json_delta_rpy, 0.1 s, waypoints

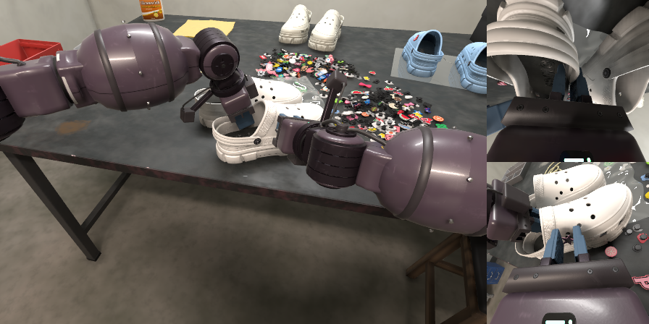R 788 27 95, 85 42 -32, 35 -90 -24, 20. L 840 130 62, 30 -23 -93, 86 49 16, 12. Camera 339 18 403, 72 16 -68, 22 -98 0

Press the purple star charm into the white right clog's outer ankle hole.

{"right": {"position": {"x": 7.0, "y": 3.5, "z": -2.4}, "grip": 0.00}, "left": {"position": {"x": 0.3, "y": -0.1, "z": -0.9}, "rotation": {"roll": 0.3, "pitch": -0.4, "yaw": 0.8}, "grip": 0.00}}
